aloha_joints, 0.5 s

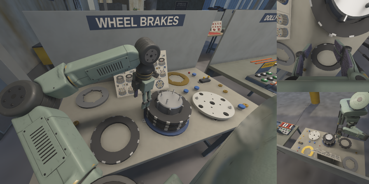R joints -20 108 64 119 68 104 -17, 514 -257 159, 12 0 -99, -99 -4 -12, 68. Torso joints 618. Base. Head -34 40. Camera 226 -48 507, 63 -43 -64, -56 -83 0
[-0.346, 1.877, 1.119, 2.085, 1.192, 1.820, -0.304, 0.57, 0.618, 0.000, 0.000, 0.000, -0.599, 0.699]

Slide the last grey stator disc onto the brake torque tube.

[-0.535, 1.832, 1.271, 1.931, 1.340, 1.757, -0.115, 0.57, 0.618, 0.000, 0.000, 0.000, -0.598, 0.699]
